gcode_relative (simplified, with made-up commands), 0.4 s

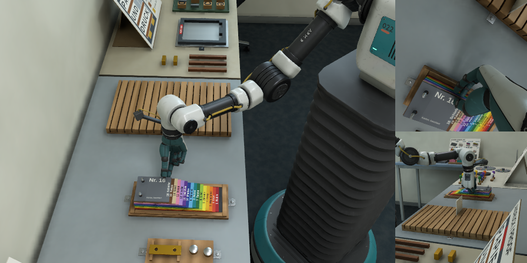R 597 -277 869, 54 50 -67, -48 -46 -74, 9, tips 15 36 124, 25 59 126, 6 59 126, -10 43 56, -22 42 51. Base. Camera 954 361 1853, -41 -54 -74, -80 61 0

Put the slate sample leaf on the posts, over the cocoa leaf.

G91 G1 X-1.9 Y4.5 Z-6.0 A0.0 B0.0 C0.0 S9.9
M100 (index) -0.6 1.0 -0.6
M100 (ring) 0.2 -1.8 5.2
M100 (little) 0.5 -3.1 5.2
